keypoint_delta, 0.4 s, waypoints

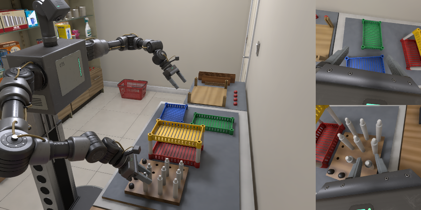R -47 679 725, 70 71 10, 14 0 -99, 38. L 136 544 1389, 63 71 -33, -46 0 -89, 110. Base. Camera 781, 0 45 90, 100 1 0

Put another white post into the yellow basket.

R503520500498501501500501501 L500500500499500501499500501 B500500499
